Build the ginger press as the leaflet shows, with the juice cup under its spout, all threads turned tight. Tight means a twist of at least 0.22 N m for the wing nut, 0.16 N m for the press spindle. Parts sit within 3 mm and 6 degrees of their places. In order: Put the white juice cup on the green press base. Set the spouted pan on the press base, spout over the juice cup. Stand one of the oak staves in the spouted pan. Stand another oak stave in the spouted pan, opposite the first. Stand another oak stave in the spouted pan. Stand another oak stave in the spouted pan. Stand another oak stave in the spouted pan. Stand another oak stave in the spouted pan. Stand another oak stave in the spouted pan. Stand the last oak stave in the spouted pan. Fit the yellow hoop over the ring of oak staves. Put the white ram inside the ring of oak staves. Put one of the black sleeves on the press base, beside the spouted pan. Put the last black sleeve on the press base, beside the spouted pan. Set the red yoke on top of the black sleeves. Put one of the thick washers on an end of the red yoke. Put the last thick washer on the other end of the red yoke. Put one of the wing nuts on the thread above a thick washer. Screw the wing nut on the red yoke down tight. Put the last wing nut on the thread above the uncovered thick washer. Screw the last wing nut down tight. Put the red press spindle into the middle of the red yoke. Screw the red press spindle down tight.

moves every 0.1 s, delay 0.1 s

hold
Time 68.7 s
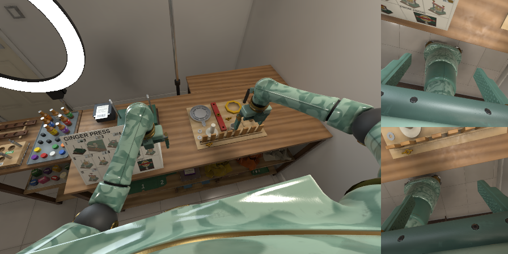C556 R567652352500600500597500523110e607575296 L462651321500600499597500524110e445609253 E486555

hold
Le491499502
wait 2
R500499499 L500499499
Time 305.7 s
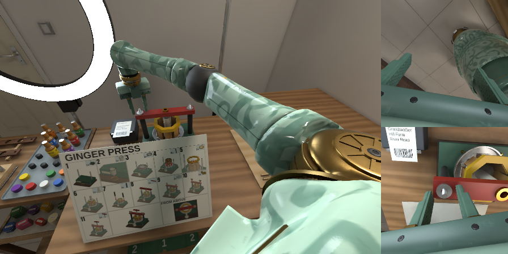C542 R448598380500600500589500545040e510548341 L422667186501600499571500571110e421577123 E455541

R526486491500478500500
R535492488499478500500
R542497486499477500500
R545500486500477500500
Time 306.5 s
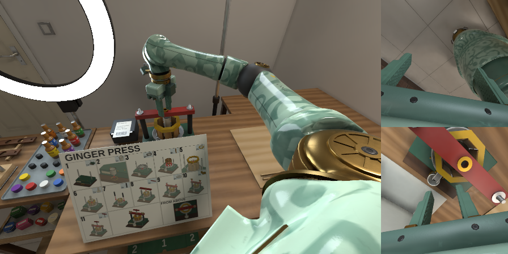C542 R479593370500600501542500591040e547550348 L422667186501600499571500571110e421577123 E455541

R546511487499478499500
R546513487499478499500
R545514487499477499500
R544514487500477500500
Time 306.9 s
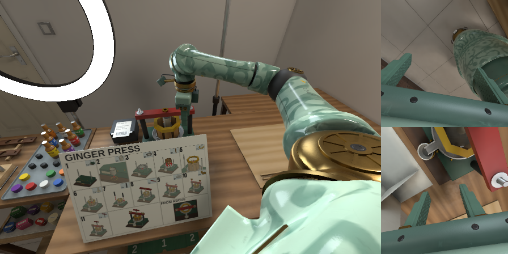C542 R498598364499600500509500600052e568552344 L422667186501600499571500571110e421577123 E455541

R543514486500478500500
R543514486499478499500
R542515487499477499500
R542516487500477500500
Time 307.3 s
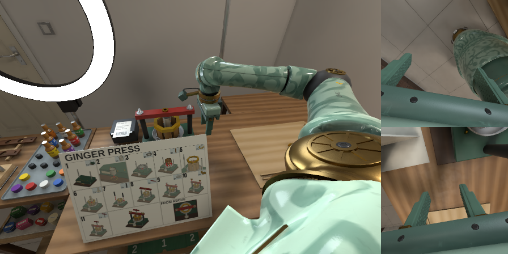C542 R517605358500600500474500597052e586549335 L422667186501600499571500571110e421577123 E455541

R542516487500478500500
R542516486500478500500
R542516486500477500500e525480471
R542517486500477499500e521484472
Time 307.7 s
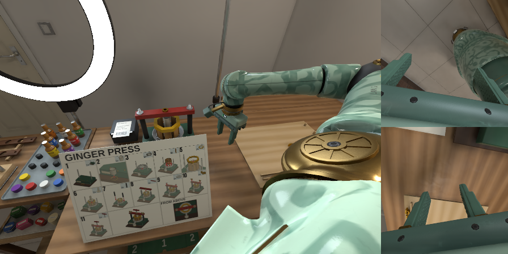C542 R536612352499600500443500582052e600539323 L422667186501600499571500571110e421577123 E455541

R542518486500477499500e519485472
R542518485499477500500e517486472
R541518485500477500500
R541519484500477500500
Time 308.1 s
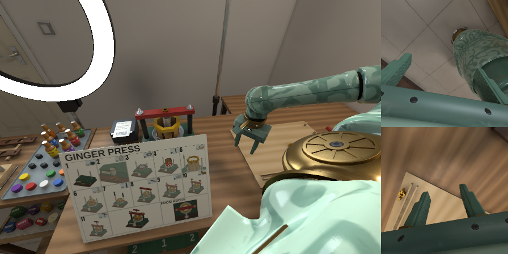C542 R554620346500600500419500558052e609533310 L422667186501600499571500571110e421577123 E455541

R541519483500478500500
R540519484500478499500e509495477
R539520484500477499500e508499479
R537520484500477500500e507499481
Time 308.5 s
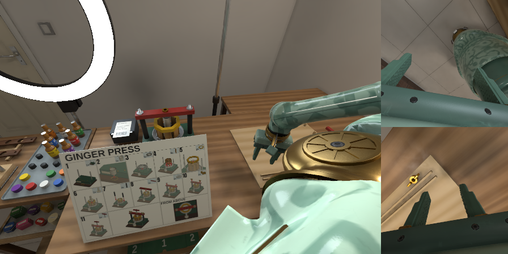C542 R572629339500600500404500528052e613528299 L422667186501600499571500571110e421577123 E455541

R533518485500477500500e506499484
R527517488500478500500
R518514491500481499500
R510511495500486499500
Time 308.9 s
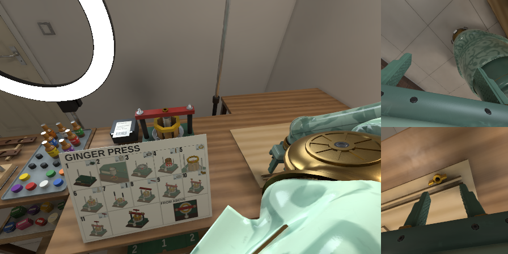C542 R586637332499600500400499494052e616529293 L422667186501600499571500571110e421577123 E455541

R503509498
R500507500500498500500
hold
hold
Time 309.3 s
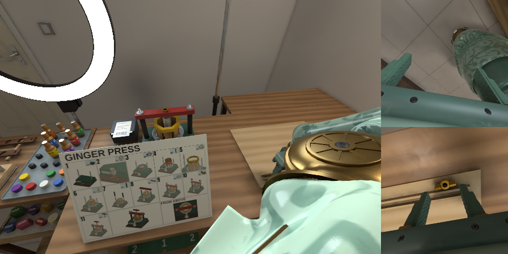C542 R589641331500600500402500481052e616530294 L422667186501600499571500571110e421577123 E455541

R500500500
hold
hold
R500506500500499500500
R500512500500498500500e500509505
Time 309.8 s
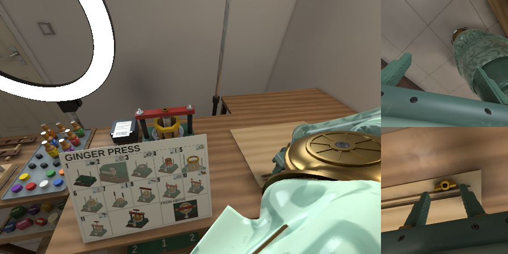C542 R589642331500600500402500481052e616530294 L422667186501600499571500571110e421577123 E455541

R499517500500498500500
R499519500500498500500
R500515500
R500509500
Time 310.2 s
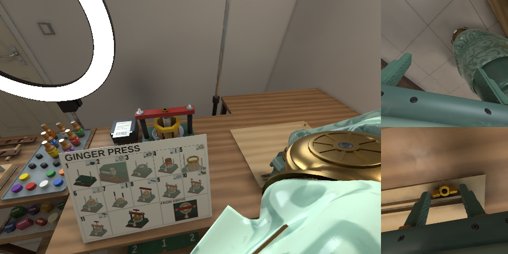C542 R589649331500600500403500478052e615535298 L422667186501600499571500571110e421577123 E455541

R500504500
hold
hold
R500500500500500500460
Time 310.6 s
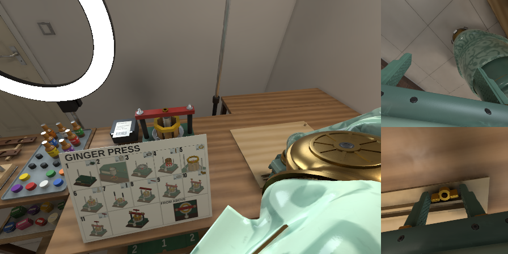C542 R589651331500600500403500477052e614536300 L422667186501600499571500571110e421577123 E455541

R500500500500500500460
R500500500500500500460
R500500500500500500490
R500500500500500500490
R500500500500500500490
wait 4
R500494500
R497487500500498500500
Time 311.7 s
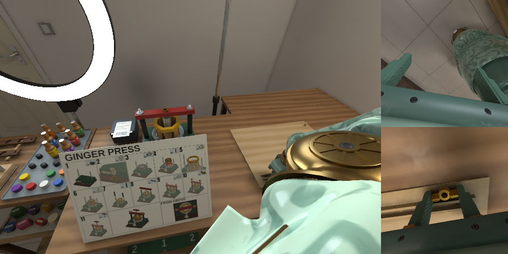C542 R589652331500600500403500477042e614536300 L422667186501600499571500571110e421577123 E455541

R485481504500494500500e502494494
R471476509500490500500e500498499
R461473512500489500500
R456471513500490500500
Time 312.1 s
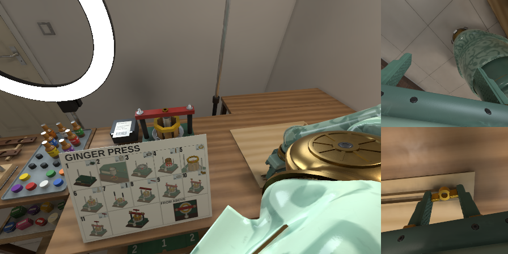C542 R582644333500600500405500469042e615534299 L422667186500600499571500571110e421577124 E455541

R454470513500491500500
R455470513500492500500
R454470513500492501500e490510520
R454470514499491501500
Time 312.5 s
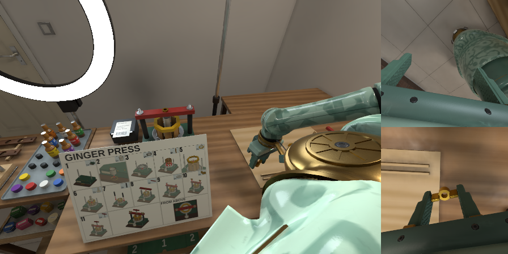C542 R563630339501600500410501456042e612533306 L422667186500600499571500571110e421577123 E455541

R454470514499491500500
R454471514500491500500
R453471514500491500500
R453472514500490500500
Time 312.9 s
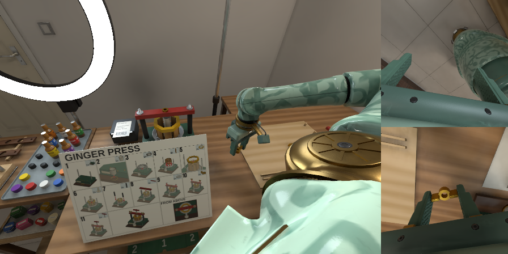C542 R542617345500600500417500444042e605539317 L422667186501600499571500571110e421577123 E455541

R452474515500490501500
R452476515500490501500
R451477516500489500500
R451479517500489500500e455511529
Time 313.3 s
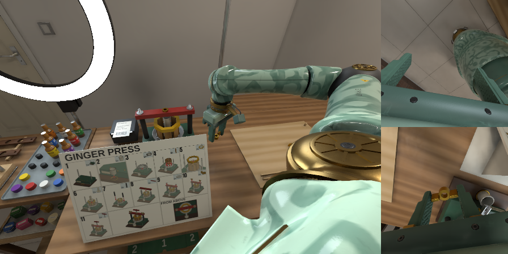C542 R521606351500600499427499432042e591546331 L422667186500600499571500571110e421577123 E455541

R450483518500490500500
R449485519501491500500
R449488519501491500500
R449489520501492501500
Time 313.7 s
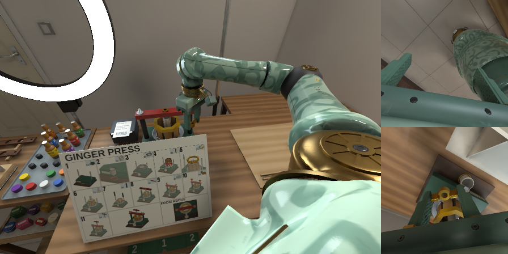C542 R499598359500600499438499421042e569550343 L422667186500600499571500571110e421577123 E455541

R449491521501492501500
R449492521501493501500
R449492521501493501500
R449493522501493500500
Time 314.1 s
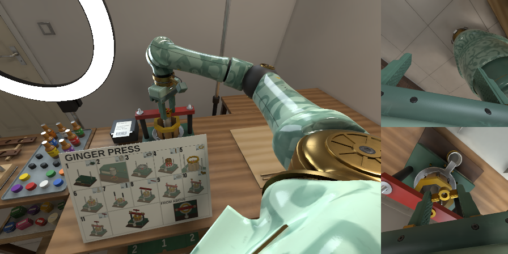C542 R477593368500600499448499414042e545551348 L422667186500600499571500571110e421577123 E455541

R449494521501493500500
R452495520501493501500
R464497515502492501500
R478500510502493501500
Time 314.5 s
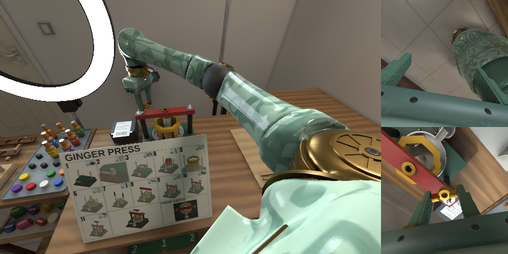C542 R454590377500600498458498409042e516549344 L422667186501600499571500571110e421577123 E455541

R490505506
R498507504501499500500
R502505502
hold
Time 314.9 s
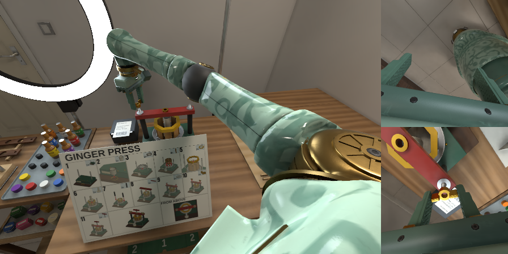C542 R448592380500600499465499406042e507547340 L422667186501600499571500571110e421577123 E455541

hold
hold
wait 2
R500501500
R499502500
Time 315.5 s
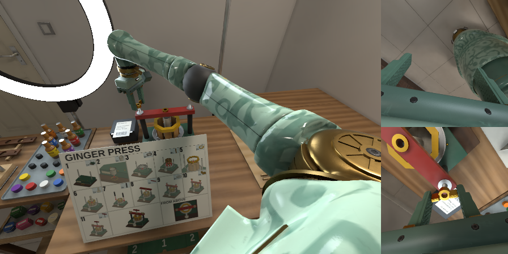C542 R448592380500600500465500406042e507548340 L422667186501600499571500571110e421577123 E455541

R499503499
R500504499
R500505500
R500504500
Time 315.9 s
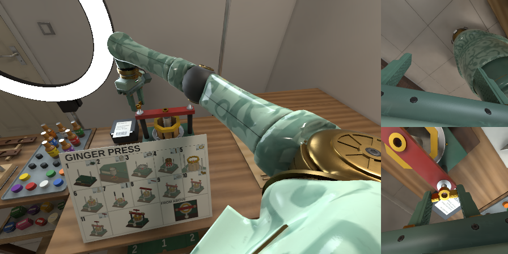C542 R448594380500600500465500406042e507549340 L422667186501600499571500571110e421577123 E455541

R500504499500500501500
R500504499
R500499500500500500500
hold
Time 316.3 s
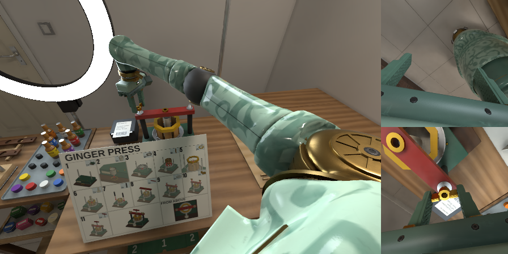C542 R448596380499600500464500407042e508550340 L422667186501600499571500571110e421577123 E455541

R500497499
hold
hold
hold
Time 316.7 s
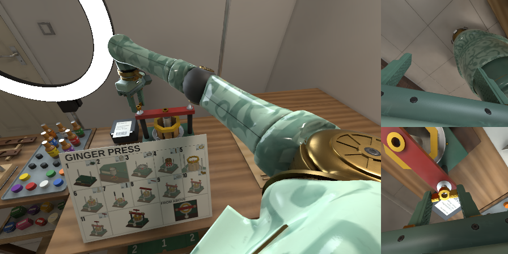C542 R448595380500600500465500407042e507549340 L422667186501600499571500571110e421577123 E455541

hold
R500501500
R500502500
R500503499
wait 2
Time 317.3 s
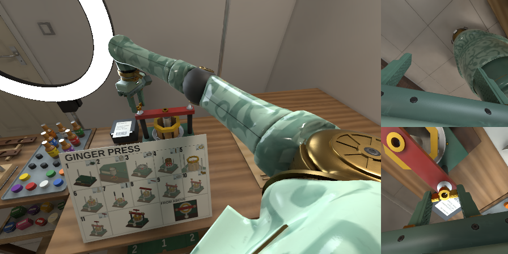C542 R448596380500600500464500407042e507550340 L422667186501600499571500571110e421577123 E455541

R500500499
R500501499
R500502499
R500502499
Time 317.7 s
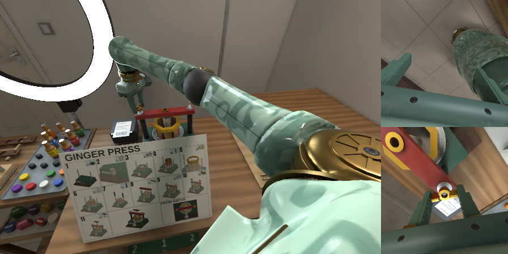C542 R448596380500600500464500407042e507550340 L422667186501600499571500571110e421577123 E455541

R500502499
R499502499
hold
R499501499
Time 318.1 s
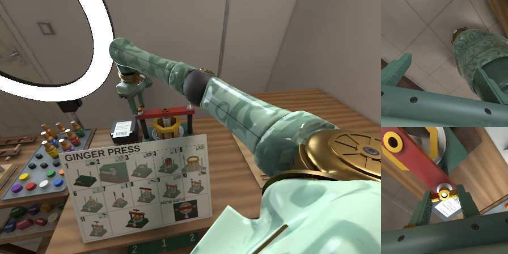C542 R448597380500600500464500407043e507551340 L422667186501600499571500571110e421577123 E455541

hold
R499501499
R499502499
hold
hold
hold
R500502500
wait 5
R501502499
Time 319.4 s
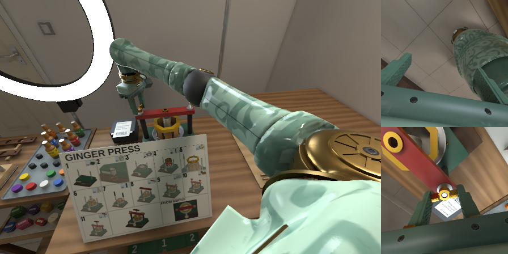C542 R448597380500600500464500407042e507551340 L422667186501600499571500571110e421577123 E455541

R500502499
R499502499
R499502500
hold
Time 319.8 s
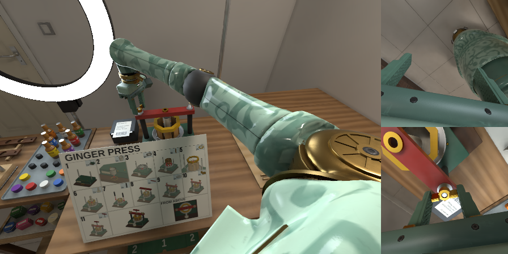C542 R448597380500600500464500407042e507551340 L422667186500600499571500571110e421577123 E455541

hold
R499502501
R500502502
R501502501
hold
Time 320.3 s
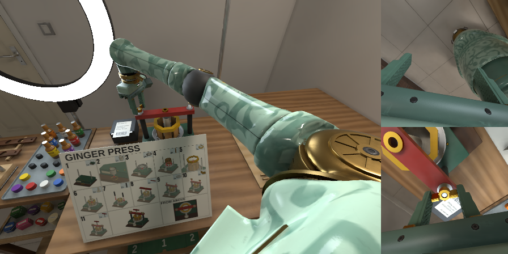C542 R448597381500600500465500406042e507551340 L422667186500600499571500571110e421577124 E455541

hold
R502502500
hold
R502502499
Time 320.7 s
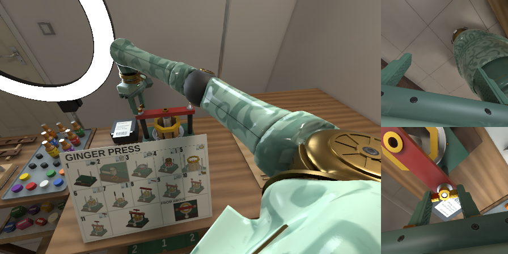C542 R448597380500600500465500406042e508551340 L422667186501600499571500571110e421577123 E455541

R501502498
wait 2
R501502497
R500502498
R500502499
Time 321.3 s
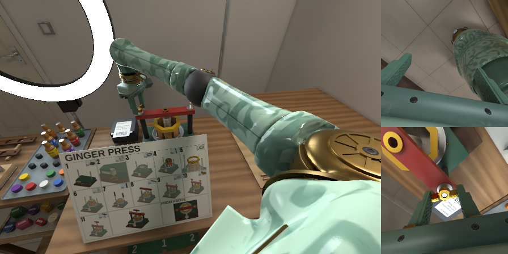C542 R448597380500600500464500407042e508551340 L422667186501600499571500571110e421577123 E455541

R499502500
R499502502
hold
R499502503
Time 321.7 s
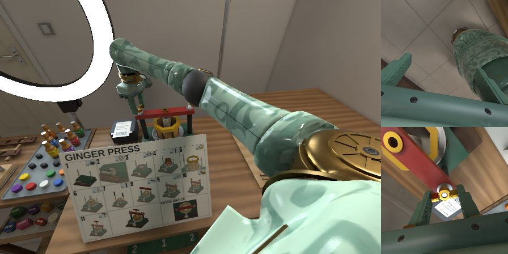C542 R447598381500600500465500406042e506551340 L422667186500600499571500571110e420577124 E455541

R499502502
R500501501500500500500
hold
hold
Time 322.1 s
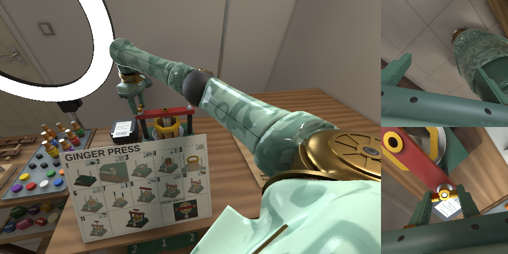C542 R448597380500600500465500406042e507551340 L422667186500600499571500571110e421577123 E455541

hold
hold
R499501501500522500500
R499501501500545500500
R499501501500553500500
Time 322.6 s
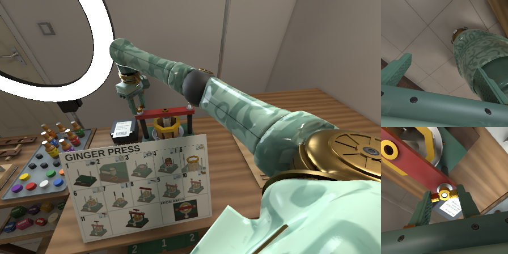C542 R448598380500600500445500417042e507551340 L422667186500600499571500571110e420577124 E455541

R499501501500553500500
R499501501500553500500
R499501501500554500500
R499501501500554500500e501495500
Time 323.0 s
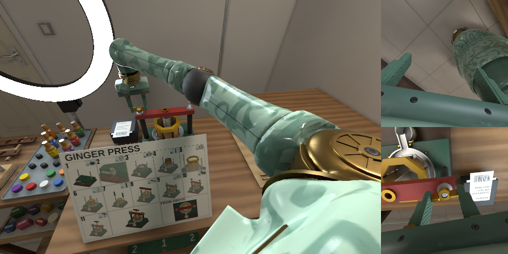C542 R448598380500600500402500481042e507550340 L422667186500600499571500571110e420577124 E455541

R499501501500554500500
R499501501500554500500
R499501501500553500500
R499501501500553500500
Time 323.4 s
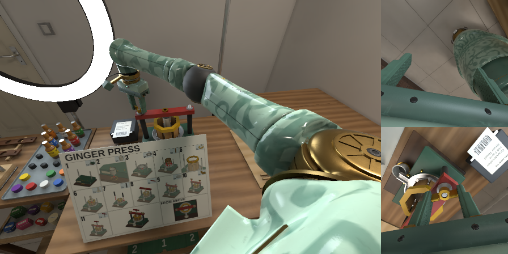C542 R448598380500600500419500558042e507548340 L422667186500600499571500571110e420577124 E455541

R499501501500550500511
R499501501500532500500
hold
hold
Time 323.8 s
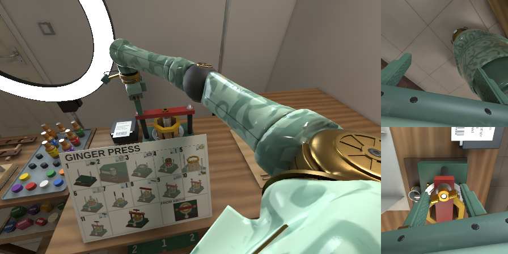C542 R448598380500600499463501593053e507547340 L422667186501600499571500571110e421577123 E455541

hold
hold
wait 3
R501499500
Re502496501
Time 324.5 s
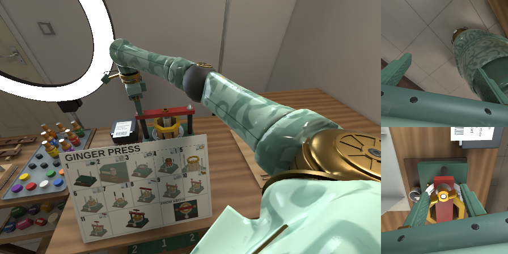C542 R448598380500600499463501593053e507547340 L422667186501600499571500571110e421577123 E455541

R501499499
hold
hold
hold
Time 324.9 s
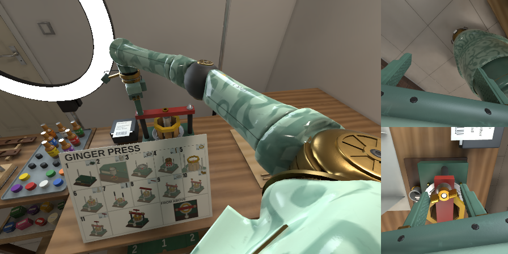C542 R448597380500600499463501593053e508546340 L422667186501600499571500571110e421576123 E455541

R510496504
R519493505
R521494495
R519497481
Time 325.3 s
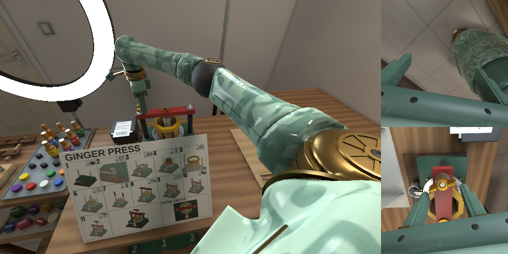C542 R453596381500600500464500593053e513546342 L422667186501600499571500571110e421576123 E455541

R512500472
R503501470
R488500475
R476500483
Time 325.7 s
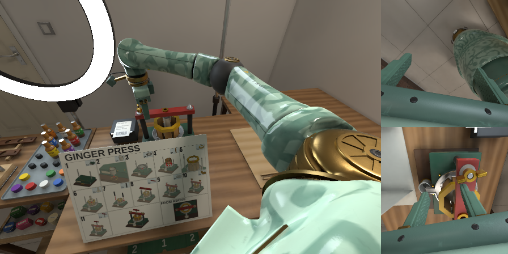C542 R456596370500600500464500593053e525546346 L422667186501600499571500571110e420576123 E455541

R471500495
R473500506
R483499519
R495500527
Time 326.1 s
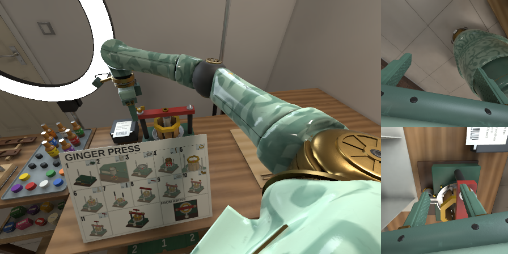C542 R445596370501600499464501593053e513546343 L422667186501600499571500571110e421576124 E455541

R512500525
R525500517
R530500505
R528500492
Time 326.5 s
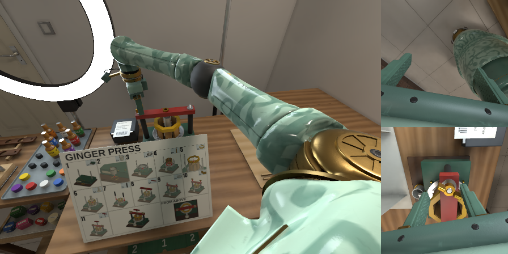C542 R451596379500600499463501593054e512546342 L422667186501600499571500571110e421576123 E455541

R517501479
R504501472
R488500475
R476499483
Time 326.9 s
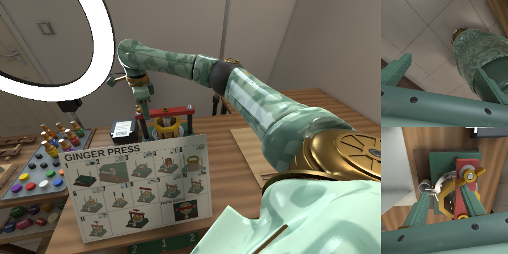C542 R456596370500600500464500593054e525547346 L422667186501600499571500571110e420576123 E455541

R471500495
R473500508
R484500520
R497499527
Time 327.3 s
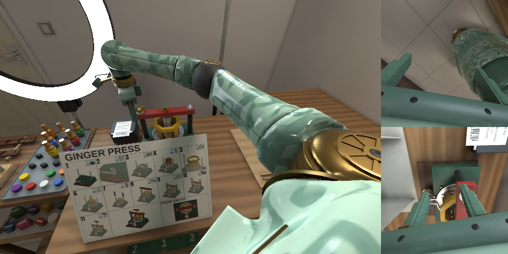C542 R445596370501600499464501593053e513547343 L422667186501600499571500571110e421576123 E455541

R513500525
R525500517
R530500504e537500514
R528500491
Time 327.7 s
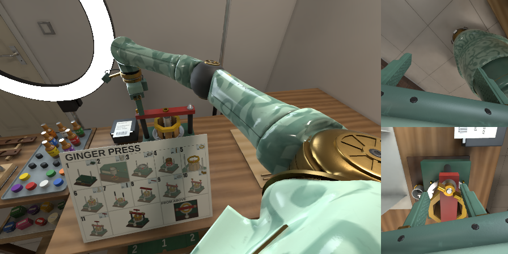C542 R451596379500600499463501593054e512547342 L422667186501600499571500571110e421576123 E455541

R516500478
R503500472
R487500475
R476500484
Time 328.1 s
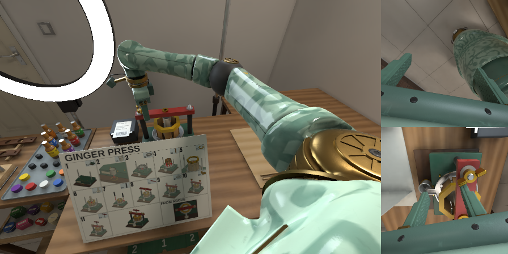C542 R456597370500600500464500593054e525547346 L422667186501600499571500571110e421577123 E455541

R471500496
R473500509
R485499521
R498499527
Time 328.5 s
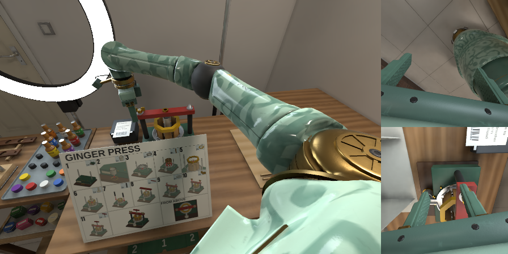C542 R445597370501600499464501593053e513547342 L422667186501600499571500571110e421577124 E455541

R514500524
R525500516
R530500504
R528501490
